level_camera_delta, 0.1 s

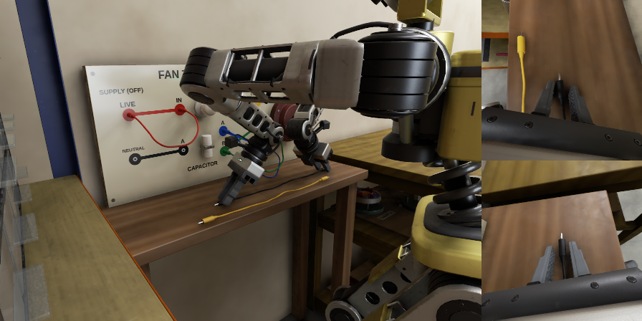R 268 314 976, 50 72 48, 70 0 -72, 26. L -52 314 733, -58 79 -21, -34 0 94, 26. Base. Camera 329, -1 28 96, 100 3 0

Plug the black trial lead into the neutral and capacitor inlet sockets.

R500501500500500500501 L500501500500500500500
